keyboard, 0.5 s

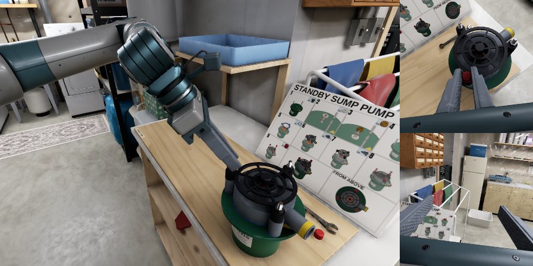R 235 -46 37, 74 7 66, 66 3 -75, 128. L 65 273 356, 58 81 2, 4 0 -100, 19. Base. Camera 491, -1 50 87, 100 1 0

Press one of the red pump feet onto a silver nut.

R> d1 L> d1 r9 x19
